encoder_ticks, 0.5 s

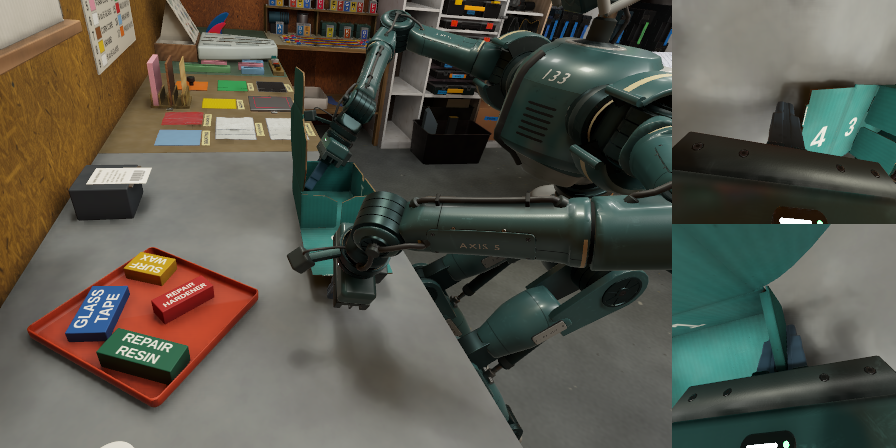R joints 102 32 -121 106 61 -47 89, 532 -99 24, 49 17 -85, 5 -98 -17, 9. L joints 99 62 -115 93 114 -54 21, 502 282 29, 16 -42 -89, -3 -91 42, 0. Torso joints 256. Base. Camera 575 746 460, -11 -83 -54, -99 8 9
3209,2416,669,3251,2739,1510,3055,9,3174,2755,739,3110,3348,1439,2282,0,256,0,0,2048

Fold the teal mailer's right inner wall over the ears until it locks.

3199,2417,668,3256,2702,1511,3088,7,3173,2753,738,3112,3342,1442,2287,2,256,0,0,2048
